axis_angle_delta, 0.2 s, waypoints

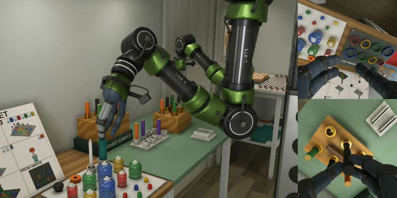R 434 -412 230, -2 3 -100, -64 77 3, 7, tips 0 -13 145, 12 12 147, -12 10 146. L 362 449 285, 27 8 -96, -10 99 5, 25, tips 0 21 145, 12 -21 146, -12 -20 146. Base. Camera -18 1077 554, 37 -89 -25, -92 -39 0

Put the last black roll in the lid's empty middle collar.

right position: 0.0 -0.3 -2.3; rotation: -0.89 -0.34 -0.30 0.5; gripper: 0.0; thumb: 0.0 1.2 -0.5; index: 0.0 -1.1 -0.4; middle: 0.0 -0.9 -0.4
left position: 0.0 0.0 0.0; rotation: -1.00 -0.02 0.03 0.1; gripper: 2.4; thumb: 0.0 0.0 0.0; index: 0.0 0.0 0.0; middle: 0.0 0.0 0.0
base: 0.0 0.0 0.0
